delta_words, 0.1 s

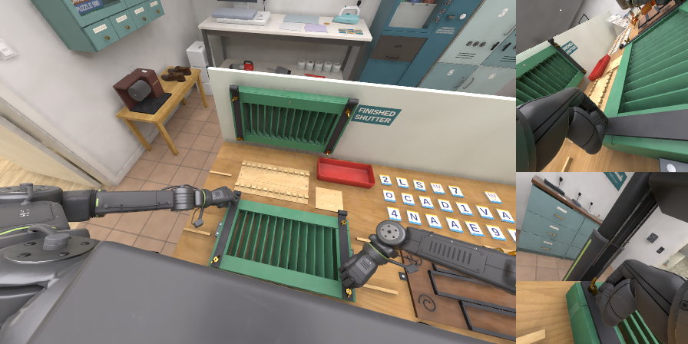R 278 628 23, -14 96 -25, -80 -26 -54, 0, tips 18 37 68, 14 41 105, 5 36 62, -8 34 56, -19 32 50. L -102 626 285, 23 96 12, -88 26 -40, 0, tips 18 -37 68, 13 -48 107, 5 -37 62, -9 -34 56, -19 -32 50. Base. Camera 690, 0 82 58, 100 0 0

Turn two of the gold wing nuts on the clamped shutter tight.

R near 1 tipaway 0t501500500i501494497m500500500r500499500l500500500 L left 2 away 2 tipaway 0t500500500i501511496m500500500r500500500l500500501 B500500500
